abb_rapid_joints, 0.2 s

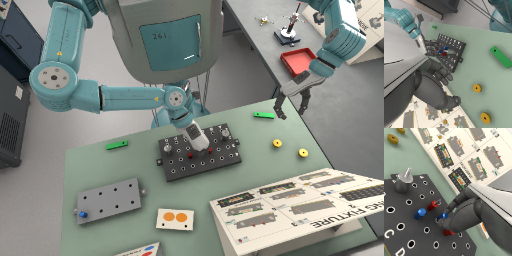R joints 89 19 -113 107 32 -62 90, 470 -3 52, 3 1 -100, 94 35 3, 4, tips 16 34 124, 16 59 125, 7 45 63. L joints 54 69 -47 109 98 -66 -78, 470 297 161, 42 6 -91, 15 98 13, 38, tips 15 -20 125, 23 -74 125, 6 -73 125. Torso joints 306. Base. Camera 759 -77 719, -50 9 -86, 25 97 -4
T_ROB_R: MoveAbsJ [89.2,18.9,-112.6,106.8,32.4,-62.1,90.4], vmax, fine, tool0;
T_ROB_R: g_MoveTo 3.6;
T_ROB_R: Set_thumb [15.5,33.5,124.3];
T_ROB_R: Set_index [15.7,59.3,125.1];
T_ROB_R: Set_middle [6.7,45.0,62.7];
T_ROB_L: MoveAbsJ [54.1,69.1,-46.7,108.9,97.7,-65.8,-78.0], vmax, fine, tool0;
T_ROB_L: g_MoveTo 38.5;
T_ROB_L: Set_thumb [15.3,-20.1,124.5];
T_ROB_L: Set_index [23.5,-73.8,125.1];
T_ROB_L: Set_middle [6.1,-73.3,125.4];
Set_torso [306.5];
Set_base [0.0,0.0,0.0];

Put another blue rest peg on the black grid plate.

T_ROB_R: MoveAbsJ [88.4,18.7,-112.9,106.0,31.5,-61.7,90.5], vmax, fine, tool0;
T_ROB_R: g_MoveTo 0.0;
T_ROB_R: Set_thumb [17.1,43.5,121.7];
T_ROB_R: Set_index [16.7,50.2,122.1];
T_ROB_R: Set_middle [6.7,45.2,62.8];
T_ROB_L: g_MoveTo 38.6;
T_ROB_L: Set_thumb [15.3,-20.3,124.5];
T_ROB_L: Set_index [23.4,-73.7,125.1];
T_ROB_L: Set_middle [6.0,-74.1,125.0];
